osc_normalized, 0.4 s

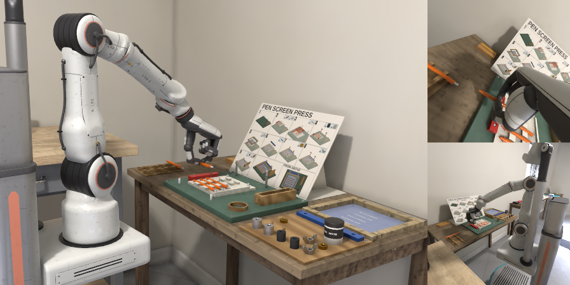R 536 112 56, 1 0 -100, 99 -12 1, 0, tips 25 54 155, 26 79 157, 9 64 89, -14 60 80, -31 60 73. Base. Camera -464 -1100 455, 64 74 -20, 76 -65 3

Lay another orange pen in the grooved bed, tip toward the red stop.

[0.002, -0.558, -0.038, 0.026, 0.183, 0.003, 1.00, 0.000, 0.000, 0.000, 0.000, 0.000, 0.000, 0.000, 0.000, 0.000, 0.000, 0.000, 0.000, 0.000, 0.000, 0.000, 0.000, 0.000, 0.000]
